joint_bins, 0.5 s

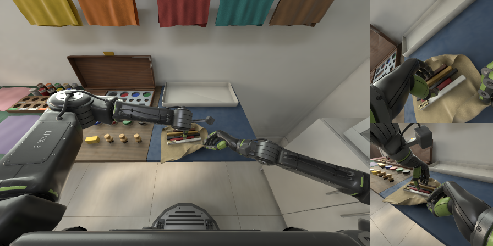R joints 37 67 -67 128 36 -20 72, 386 -100 843, -1 68 -73, 95 24 21, 0, tips 16 46 121, 21 58 125, 4 54 124, -12 52 121, -28 55 109. L joints 87 18 -103 106 48 -82 99, 470 1 832, -4 1 -100, -100 -5 4, 39, tips 15 -20 125, 21 -75 126, 4 -74 125, -13 -74 121, -27 -76 110. Torso joints 359. Base. Head 0 49. Camera 100 -2 1325, 66 0 -75, 0 -100 0

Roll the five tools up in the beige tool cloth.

128 128 128 128 128 128 128 0 128 128 128 128 128 128 128 128 128 128 128 128 128 128 128 129 128 129 126 130 128 125 73 128 123 128 128 134 128 128 132 128 128 131 128 128 135 128 128 128 128 128 128 128
